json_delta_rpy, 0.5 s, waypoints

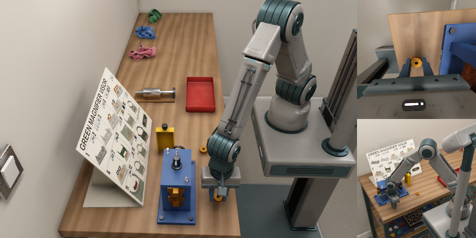R 345 351 891, 0 0 -100, 100 4 0, 29. Base. Camera 432 913 1684, 4 -76 -65, -100 -4 -2

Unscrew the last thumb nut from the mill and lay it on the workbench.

{"arm": {"position": {"x": -1.2, "y": -0.5, "z": -16.6}, "rotation": {"roll": 0.1, "pitch": -0.1, "yaw": -1.6}, "grip": 0.00}, "base": {"forward": -0.1, "left": 0.0, "turn_left": 0.0}}
